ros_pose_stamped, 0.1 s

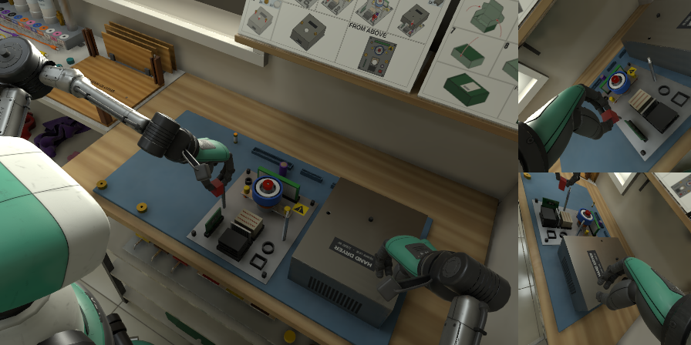R 577 -271 169, 0 -1 -100, 49 87 0, 11, tips 15 34 125, 24 60 126, 6 60 125, -10 40 66, -21 39 59. L 468 120 149, -1 0 -100, -100 -5 1, 15, tips 15 -33 124, 24 -63 125, 6 -62 125, -10 -42 56, -22 -42 51. Base. Camera 174 -356 811, 44 50 -75, 78 -63 4
right_pose: {position: {x: 0.5770, y: -0.2708, z: 0.1689}, orientation: {x: 0.254, y: 0.967, z: -0.003, w: 0.002}}
right_gripper: {position: 0.0110}
right_thumb: {thumb_x: 0.0154, thumb_y: 0.0337, thumb_z: 0.1247}
right_index: {index_x: 0.0240, index_y: 0.0599, index_z: 0.1257}
right_middle: {middle_x: 0.0063, middle_y: 0.0596, middle_z: 0.1252}
right_ring: {ring_x: -0.0102, ring_y: 0.0400, ring_z: 0.0662}
right_little: {little_x: -0.0213, little_y: 0.0395, little_z: 0.0591}
left_pose: {position: {x: 0.4680, y: 0.1197, z: 0.1493}, orientation: {x: 0.723, y: -0.690, z: -0.003, w: 0.002}}
left_gripper: {position: 0.0150}
left_thumb: {thumb_x: 0.0152, thumb_y: -0.0326, thumb_z: 0.1240}
left_index: {index_x: 0.0237, index_y: -0.0627, index_z: 0.1252}
left_middle: {middle_x: 0.0064, middle_y: -0.0624, middle_z: 0.1248}
left_ring: {ring_x: -0.0100, ring_y: -0.0419, ring_z: 0.0564}
left_little: {little_x: -0.0217, little_y: -0.0416, little_z: 0.0513}
base: {forward: 0.0000, left: 0.0000, turn_left: 0.000}

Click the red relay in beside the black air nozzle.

right_pose: {position: {x: 0.5773, y: -0.2709, z: 0.1687}, orientation: {x: 0.254, y: 0.967, z: -0.002, w: 0.001}}
right_gripper: {position: 0.0112}
right_thumb: {thumb_x: 0.0153, thumb_y: 0.0331, thumb_z: 0.1242}
right_index: {index_x: 0.0240, index_y: 0.0605, index_z: 0.1254}
right_middle: {middle_x: 0.0063, middle_y: 0.0591, middle_z: 0.1251}
right_ring: {ring_x: -0.0103, ring_y: 0.0401, ring_z: 0.0655}
right_little: {little_x: -0.0210, little_y: 0.0395, little_z: 0.0591}
left_pose: {position: {x: 0.4666, y: 0.0629, z: 0.1429}, orientation: {x: 0.759, y: -0.652, z: -0.003, w: 0.003}}
left_gripper: {position: 0.0005}
left_thumb: {thumb_x: 0.0163, thumb_y: -0.0485, thumb_z: 0.1183}
left_index: {index_x: 0.0225, index_y: -0.0546, index_z: 0.1224}
left_middle: {middle_x: 0.0063, middle_y: -0.0541, middle_z: 0.1222}
left_ring: {ring_x: -0.0104, ring_y: -0.0415, ring_z: 0.0569}
left_little: {little_x: -0.0211, little_y: -0.0408, little_z: 0.0519}
